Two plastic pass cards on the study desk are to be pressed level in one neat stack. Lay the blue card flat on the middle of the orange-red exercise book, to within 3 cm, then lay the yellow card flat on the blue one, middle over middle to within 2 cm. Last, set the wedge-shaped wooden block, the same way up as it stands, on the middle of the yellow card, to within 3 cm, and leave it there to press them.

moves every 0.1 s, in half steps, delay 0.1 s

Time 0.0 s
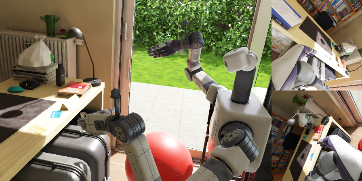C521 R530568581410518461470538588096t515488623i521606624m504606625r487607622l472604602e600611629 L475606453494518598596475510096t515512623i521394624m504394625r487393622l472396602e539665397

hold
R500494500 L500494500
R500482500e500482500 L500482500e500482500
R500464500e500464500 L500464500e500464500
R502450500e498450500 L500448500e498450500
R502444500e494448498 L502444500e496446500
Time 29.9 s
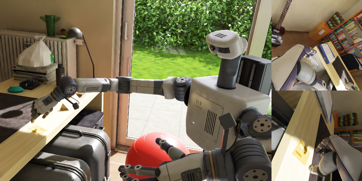C521 R393652520452582531446500416030t515515624i515577625m507544574r490540566l479539559e493621575 L512589368433518572568475569096t515512623i521394624m504394625r487393622l472396602e597649365

R500508492
R500504496
hold
hold
hold
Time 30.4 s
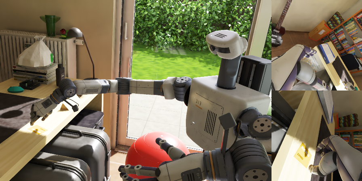C521 R393654518451582531446500416030t515515624i515577625m507544574r490540566l479539559e493621574 L512589368433518572568475569096t515512623i521394624m504394625r487393622l472396602e597649365

R500512500
R500526500
R500534500
R500532500
R500526500
R500518500
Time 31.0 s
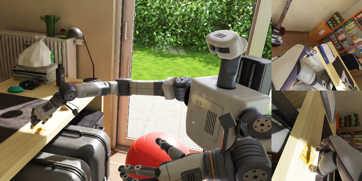C521 R393660518452582531446500416030t515515624i515577625m507544574r490540566l479539559e493623574 L512589368433518572568475569096t515512623i521394624m504394625r487393622l472396602e597649365

R500510500
hold
hold
hold
R500504500
R500508500
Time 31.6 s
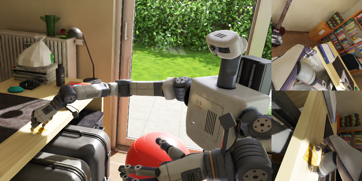C521 R393662518451582531446500416030t515515624i515577625m507544574r490540566l479539559e493624574 L512589368433518572568475569096t515512623i521394624m504394625r487393622l472396602e597649365

R500512500
R500516502
R500518502
Rt502501500
R498516502502500498500
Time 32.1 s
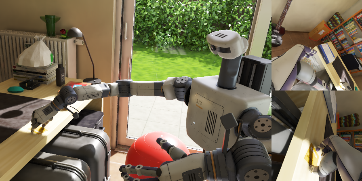C521 R393663518451581531446499416030t513516624i514578625m507544574r490540566l479539559e493625574 L513589368433518572568475569096t515512623i521394624m504394625r487393622l472396602e597649365

Rt503501500
Rt504501500i502500500
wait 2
Rt503505501i501496501
Rt502505500
R498518502i501495500
Rt502505500i501493500
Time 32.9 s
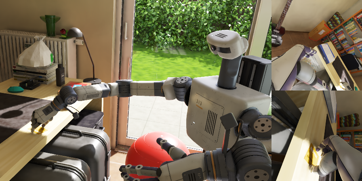C521 R393663518451581531446500416028t513517624i514577626m507544574r490540566l479539559e493625574 L513589368433518572568475569096t515512623i521394624m504394625r487393622l472396602e597649365

Rt502505500
hold
Rt502505500i501492500
Rt502505500
R498520506i501491499
R498520506t502505500i501489499
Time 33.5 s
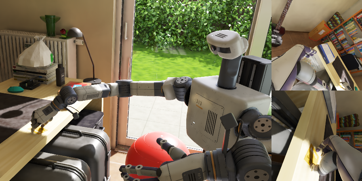C521 R393663517450581530447499416023t513522624i514575626m507544574r490540566l479539559e493625574 L513589368433518572568475569096t515512623i521394624m504394625r487393622l472396602e597649365

Rt502505500
Rt502505500
R498520506500500498500t502505500i501489499
Rt502506500
Rt503504499i502491498
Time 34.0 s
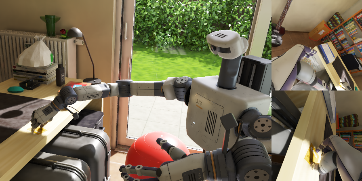C521 R393663517450581530447498415019t512525625i514573627m507544574r490540566l479539559e493625574 L513589368433518572568475569096t515512623i521394624m504394625r487393622l472396602e597649365

Rt503508498i502487497m500500498r500500498l500500498
Ri502486497m500500497r500500497
Rm500500497l501500497
Rm500500497r500500497
Rm500500497r500500497l501500498
Rm500500497l500500498
Rm500500497r500500497l500500498
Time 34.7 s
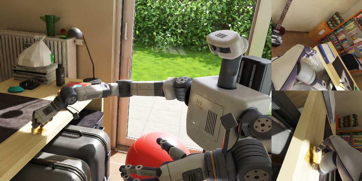C521 R393663517450581530447498415019t512525624i514573626m507544568r490540561l479539555e494625574 L513589368433518572568475569096t515512623i521394624m504394625r487393622l472396602e597649365

R498514506t504512497i503483496m500500497l500500498
R498502506t504513497i503482496m500500497r500501497l500501498
R498490506m500500497l500501498
R500480504r500501498
R500466502t502512498i502485497m500501498r500501498l500501499
R502456502t501509499i502488498
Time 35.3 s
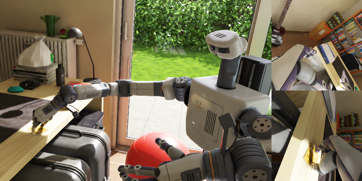C521 R393661518451582530446499416019t515524625i514572626m507544564r490541558l479540552e493624574 L512589368433518572568475569096t515512623i521394624m504394625r487393622l472396602e597649365

R500448508500502500500t500508499i501490498m500500501r499501500
R501440514500506500500m500499502r500501502l500500501
R502442530500510500500i501491498m500499503r500500502l501499502
R505450548500512500500r500500502
R507466566500514498500
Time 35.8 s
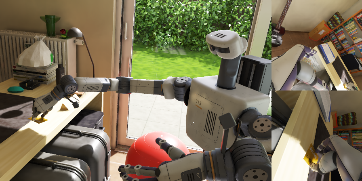C521 R394647523452582532443499418020t515522625i514570626m507544566r490542558l479541553e494619577 L512589368433518572568475569096t515512623i521394624m504394625r487393622l472396602e597649365

R508482574500514498500
R508492578500516500500
R508498578502516500500
R508500578502514500500
R508500578500514498500
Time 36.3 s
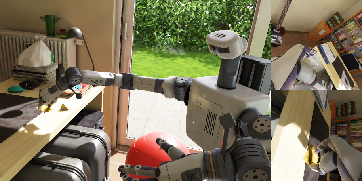C521 R396643539457582538434500425020t515522625i514571626m507544566r490542559l479540554e498617584 L512589368433518572568475569096t515512623i521394624m504394625r487393622l472396602e597649365

R508500578500514498500
R508502578500514500500
R508502578500516500500
R508500578500516500500
R508500578500514498500
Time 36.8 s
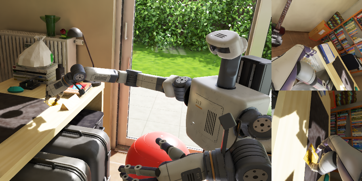C521 R398644561463582543424500435020t515522625i514571626m507544566r490542559l479540554e506615594 L512589368433518572568475569096t515512623i521394624m504394625r487393622l472396602e597649365

R508500578500514500500
R506498578500514500500
R506500580502516500500
R508500578502516498500
R508500578500514500500
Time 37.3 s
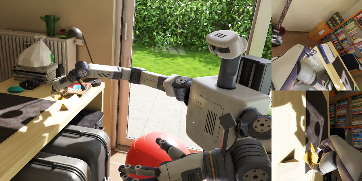C521 R401644580469582548416501445020t515522625i514571626m507544566r490542559l479540554e512612599 L512589368433518572568475569096t515512623i521394624m504394625r487393622l472396602e597649365

R508500578500514500500
R508500578500514500500
R508500578500514500500
R508500578500516500500
R508500580500516498500
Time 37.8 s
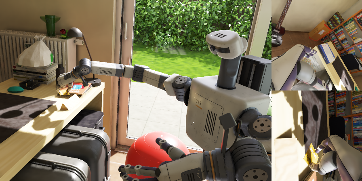C521 R403643598475582551411501455020t515522625i514571626m507544566r490542559l479540554e515610603 L512589368433518572568475569096t515512623i521394624m504394625r487393622l472396602e597649365

R508500578500514498500
R508500578502514500500
R508500578502514500500
R508500578500516500500
R506500578500514500500
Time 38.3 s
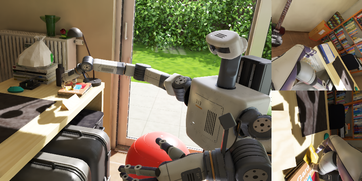C521 R405644618482582554406502466020t515522625i514571626m507544566r490542559l479540554e517609604 L512589368433518572568475569096t515512623i521394624m504394625r487393622l472396602e597649365

R506500578500514500500
R508500578502514500500
R508500576502516500500
R508502578502516500500
R506508574500514500500m500500501
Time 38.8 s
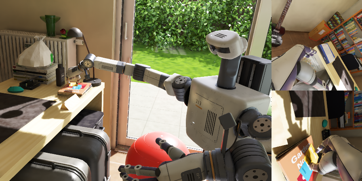C521 R408644637489582556402502479020t515522625i514571626m507544566r490542559l479540554e516610603 L512589368433518572568475569096t515512623i521394624m504394625r487393622l472396602e597649365

R506516568500514500500t501510498i502490498e477500483
R503524552500514500500t501511498i502489498m500501499r500500499
R504530536502512500500t501510498i502490498l500501499
R501534518502508500500i501491498
R501532510t501509498
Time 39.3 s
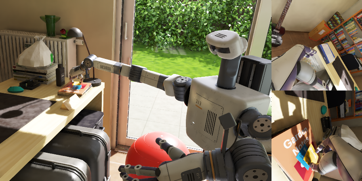C521 R410649652497582557400502491020t515522625i515571626m507545566r490542559l479541553e510611598 L512589368433518572568475569096t515512623i521394624m504394625r487393622l472396602e597649365

R500522502m500499501r500500501l500499501
hold
R500502500
hold
hold
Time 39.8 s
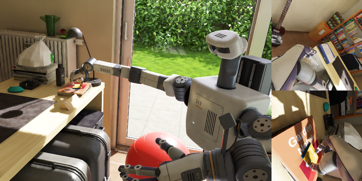C521 R410653653497582557400502492020t515522625i515570626m507544566r490542559l478540554e510612598 L512589368433518572568475569096t515512623i521394624m504394625r487393622l472396602e597649365

hold
hold
R500500496
R500502494500498502500
R500506496
R500506498
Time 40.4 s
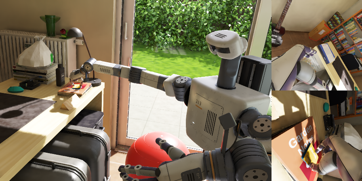C521 R410653652496582557400501491020t515522625i515570626m507544566r490542559l478540554e511612599 L512589368433518572568475569096t515512623i521394624m504394625r487393622l472396602e597649365

R500504500
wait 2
Rm500500501
Rt500505499i501495499m500500502r500499502l501500502
R500498500t500499499i500502499m499500505r500498503l500500502
R500496500t500495499i500507499m500500503r500498504l501498503
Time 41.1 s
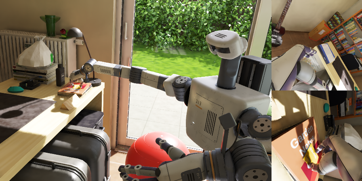C521 R410654652496582557400501491020t515522625i515571626m507543568r490541561l479540555e511612599 L512589368433518572568475569096t515512623i521394624m504394625r487393622l472396602e597649365

R500488500t500494500i500507500m500500502l500498503
R500478498m500500502r500500502
R500456494m500500504r500500502
R501442484498500500500l500501501
R504454460490502503500r500501502
